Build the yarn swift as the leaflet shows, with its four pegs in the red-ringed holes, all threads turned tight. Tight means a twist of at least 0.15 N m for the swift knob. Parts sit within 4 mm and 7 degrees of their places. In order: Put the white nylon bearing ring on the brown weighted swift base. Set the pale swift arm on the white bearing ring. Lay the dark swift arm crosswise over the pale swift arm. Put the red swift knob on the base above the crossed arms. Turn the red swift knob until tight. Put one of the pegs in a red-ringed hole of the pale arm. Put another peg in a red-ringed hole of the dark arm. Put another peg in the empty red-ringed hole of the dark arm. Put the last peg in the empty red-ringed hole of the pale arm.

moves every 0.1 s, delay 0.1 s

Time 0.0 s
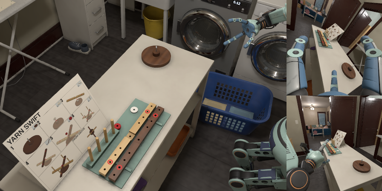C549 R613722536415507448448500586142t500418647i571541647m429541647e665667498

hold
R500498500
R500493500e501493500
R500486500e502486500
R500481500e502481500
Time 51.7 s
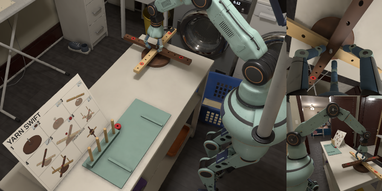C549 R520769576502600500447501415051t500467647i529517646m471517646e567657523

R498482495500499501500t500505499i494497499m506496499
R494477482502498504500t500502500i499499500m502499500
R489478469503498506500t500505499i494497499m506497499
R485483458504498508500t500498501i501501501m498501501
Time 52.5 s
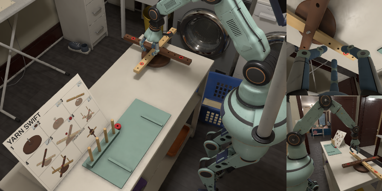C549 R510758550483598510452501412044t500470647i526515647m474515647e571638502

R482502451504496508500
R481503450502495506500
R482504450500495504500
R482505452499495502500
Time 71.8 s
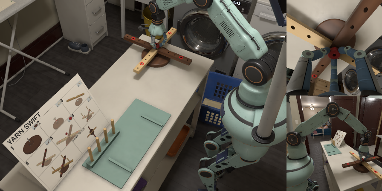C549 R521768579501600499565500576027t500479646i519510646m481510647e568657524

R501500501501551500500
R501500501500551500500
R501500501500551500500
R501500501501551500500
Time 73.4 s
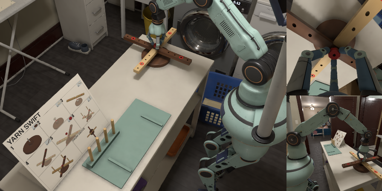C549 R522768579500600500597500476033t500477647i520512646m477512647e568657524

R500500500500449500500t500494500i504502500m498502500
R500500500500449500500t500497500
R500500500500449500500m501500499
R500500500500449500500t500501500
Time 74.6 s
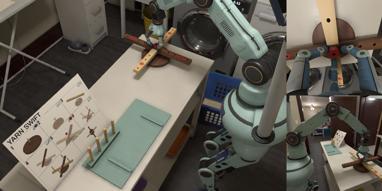C549 R522768579500600501450500586041t500472647i525514647m475514646e568657524

R500500500499448500500
R500500500500449500500
R500500500500449500500
R500500500500449500500
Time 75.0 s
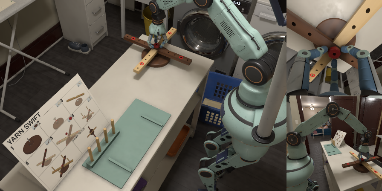C549 R522768579500600500403500525041t500472647i525514647m475514646e568657524

R500500500500449500500
R500500500500449500500
R500500500500449500500
R500500500500449500500
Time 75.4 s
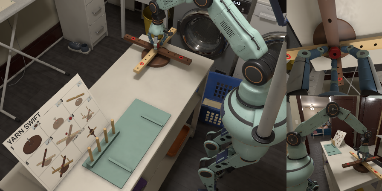C549 R522768579500600500414500449041t500472647i525514647m475514646e568657524

R500500500501449500500
R500500500501448500500
R500500500500448500500
R500500500500449500500
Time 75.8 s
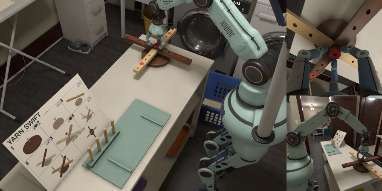C549 R522768579500600500474500403041t500472647i525514647m475514646e568657524

R500500500500448500500
R500500500500452500500
R500500500500471500500
R500500500500490500500
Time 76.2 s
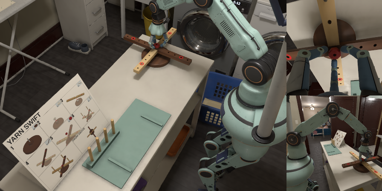C549 R522768579500600500544500410041t500472647i525514647m475514646e568657524

hold
hold
Rt500505500i496497500m503498500
hold
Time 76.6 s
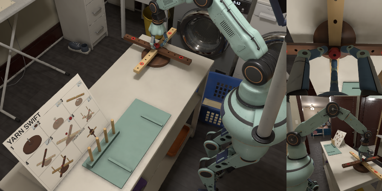C549 R522768579500600500548500412040t500473647i524514647m476514646e568657524

Rt500505500i496497500m503498500
Rt500505500i496498500m504498500
Rt500505500i496498500m504498500
Rt500501500i499500500m500499500
Rt500505497i492496496m507496497
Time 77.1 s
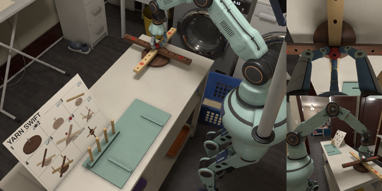C549 R522768579500600500547500412031t500478647i520512647m478513647e568657524

Rt500511494i485492492m514492493
R500500500500504500500t500515493i481489489m519489490
R500500500500522500500
R500499500500541500500
R500499500500549500500
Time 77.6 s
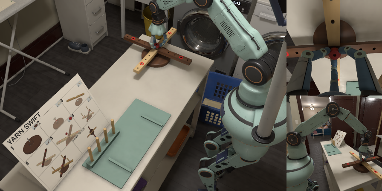C549 R522768579500600500526500403028t500480646i519511646m480512646e568657524

R500499500500551500500
R500499500500551500500
R499500500500552500500
R499500501500551500500
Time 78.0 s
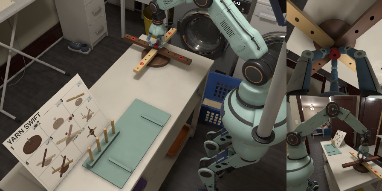C549 R522768579500600500451500413027t500480646i519510646m481512646e568657524

R499499501500551500500
R499499501500552500500
R499500501500551500500
R499500501500551500500i480492490m515489491
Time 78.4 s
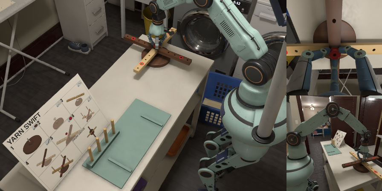C549 R522768579500600500404500473027t500479646i520510646m481512646e568657524

R499499501500552500500
R499500501500551500500
R499500502501552500500
R499499502501551500500
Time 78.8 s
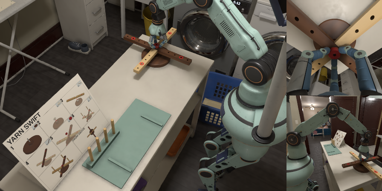C549 R522768579501600500413501549027t500479646i520510646m481511646e568657524

R500500502500552501500
R500500502500551501500
R500499502501551500500
R500500502501552500500
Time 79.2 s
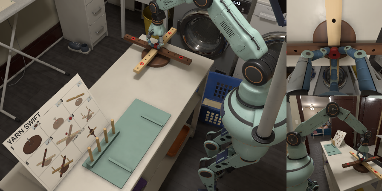C549 R522768579500600500472500596027t500479646i519510646m481511646e568657524

R500500502500552500500
R501500502500551500500
R501500502501552500500i482492491
R501500502501552500500
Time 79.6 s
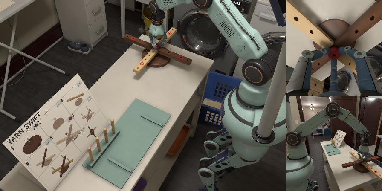C549 R521768579500600500549500587027t500479646i518510646m480510646e568657524

R501500501500551500500
R501500501500552500500t500515493i483491491m518492491
R501500501500552500500
R501500501500551500500
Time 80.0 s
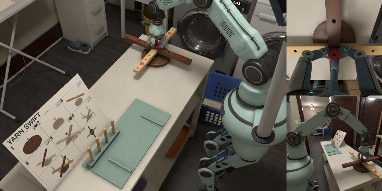C549 R521768579500600500596500527027t500479646i518510646m479510646e568657524

R501500501500551500500
R501500501501551500500
R501500500500547499500
R500500500500529499500
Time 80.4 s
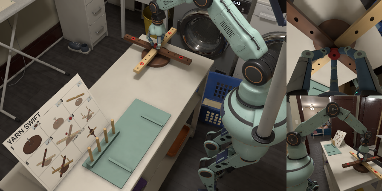C549 R522768579500600500592500460027t500479646i518511646m479511646e568657524

R500500500500511500500
hold
hold
R500499500t500507497i491495496m509495496
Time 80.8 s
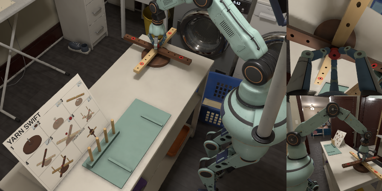C549 R522768579500600500578500437027t500480646i518511646m480511646e568657524

R500499500500496500500t500499500i499500500m501500500
R500499500500478500500t500498500i502501500m498501500
R501500500500459500500t500496500i503502500m497502500
R500500500500450500500t500497500i503501500
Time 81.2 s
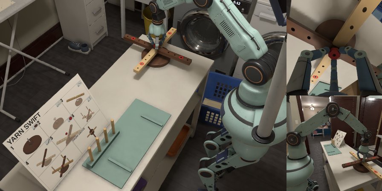C549 R522768579500600500594500466032t500477646i520512646m477512646e568657524

R500500500500449500500m498502500
R500500500500449500500t500498500i502501500m500501500
R500500500500449500500t500498500i502501500
R500500500500448500500t500498500i502501500m500500501
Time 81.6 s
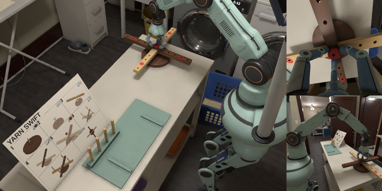C549 R522768579500600500591500542038t500474646i523513646m476514646e568657524

R500500500500448500500t500498500
R500500500500449500500m499500500
R500500500500449500500
R500500500500449500500
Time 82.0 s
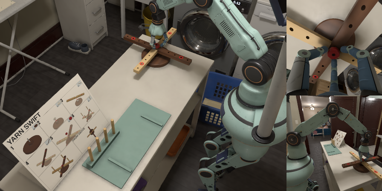C549 R522768579500600500534500594040t500472646i524514646m476514646e568657524

R500500500500449500500i501500500
R500500500500449500500
R500500500500449500500
R500500500500449500500
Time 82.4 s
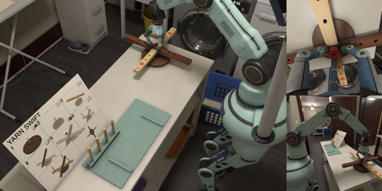C549 R522768579500600500459500591041t500472646i525514646m475514646e568657524

R500500500500448499500
R500500500500448499500
R500500500500448500500
R500500500500449500500
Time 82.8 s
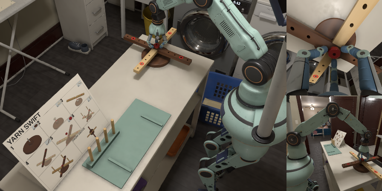C549 R522768579500600500406500534041t500472646i525514646m475514646e568657524

R500500500500450500500
R500500500500449500500
R500500500500448500500
R500500500500449500500
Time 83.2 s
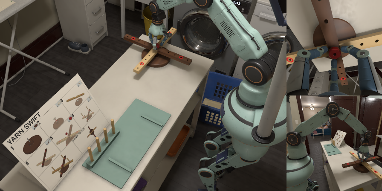C549 R522768579500600500409500458041t500472646i525514646m475514646e568657524

R500500500500450499500
R500500500500449499500
R500500500500448500500
R500500500500449500500
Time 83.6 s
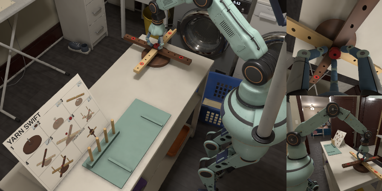C549 R522768579500600500465500406041t500472646i525514646m475514646e568657524

R500500500500449500500
R500500500500448500500
R500500500500452500500
R500500500500471500500
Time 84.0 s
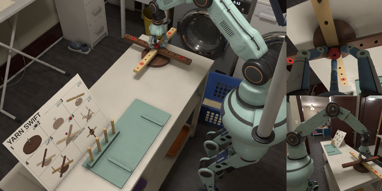C549 R522768579500600500539500408041t500472646i525514646m475514646e568657524

R500500500500490500500
hold
hold
Rt500504500i496498500m504498500
hold
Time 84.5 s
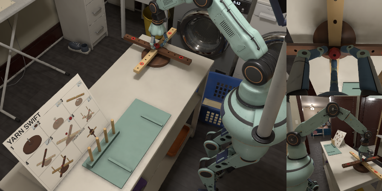C549 R522768579500600500547500412041t500472646i525514646m475514646e568657524

hold
Rt500504500i496498500m504498500
Ri496498500m500501500
Rt500504500i496498500
Rt500499501i499500500m501500500
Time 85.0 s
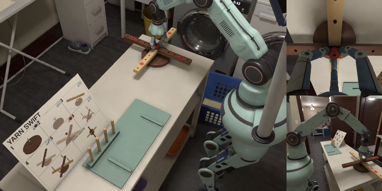C549 R522768579500600500547500412031t500478647i520512647m478513647e568657524

Rt500504498i493496497m509495497
Rt500509496i487492494m515491494
Rt500510495i487492493m515491493
R500500500500504500500t500509496
R500500501500522500500m513492494
R500500501500541500500
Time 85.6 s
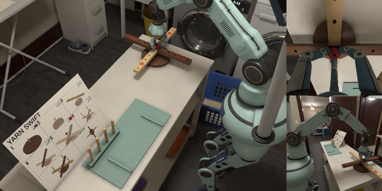C549 R522768579500600500541500409028t500479646i519510646m480512646e568657524

R500500500500550500500t500509496i486493493m514491493
R500500500500550500500t500511495i484492492m515490492
R499500501500551500500t500512495i482491491m517489491
R499499501500552500500t500513494i481490490m518489490
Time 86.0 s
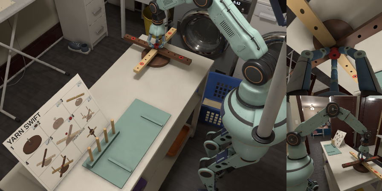C549 R522768579500600500469500405028t500479645i519510646m480512646e568657524

R499499501501552500500
R499500501501552500500m517489491
R499500501500552500500
R499500501500552501500
